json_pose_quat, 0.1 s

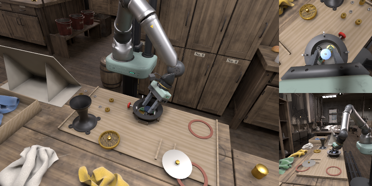R 440 324 61, 40 -37 -84, -69 -73 0, 45. Camera 1011 461 610, -74 -24 -62, -36 93 6
{"arm": {"position": [0.440, 0.324, 0.061], "rotation": [0.103, 0.891, -0.355, 0.263], "gripper": 0.045}}

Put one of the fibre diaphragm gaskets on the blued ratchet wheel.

{"arm": {"position": [0.440, 0.324, 0.068], "gripper": 0.052}}
